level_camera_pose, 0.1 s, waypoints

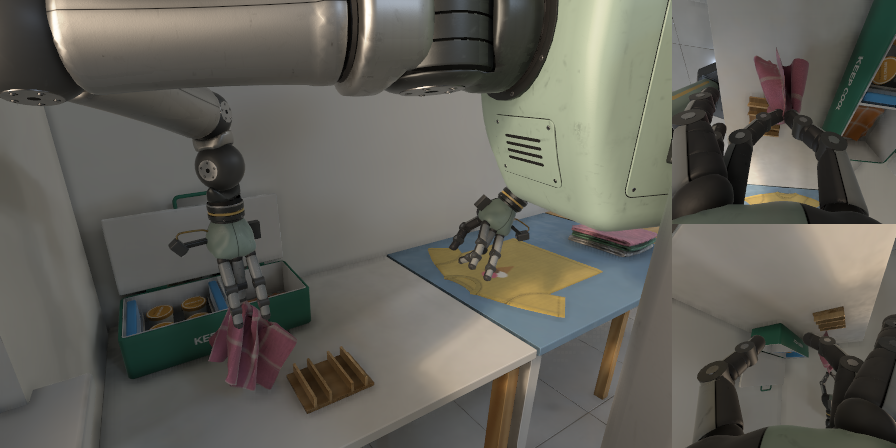R 278 367 808, -64 77 5, 3 9 -100, 44, tips 0 -32 145, 23 103 129, 0 30 147, -23 102 129. L -190 343 595, -1 100 -1, -52 0 85, 0, tips 0 9 146, 23 -78 145, 0 -6 148, -23 -79 144. Base. Camera 573, -1 34 94, 100 3 0
R569592452436577505503509400044t500500500i500500500m500500500r500500500 L452586399499600499448500585000t500500500i500500500m500500500r500500500 B500500500

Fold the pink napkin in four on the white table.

R568592447426566509493506400045i500500499 L455575402499600499448501585000t500482490m500529483r500502500
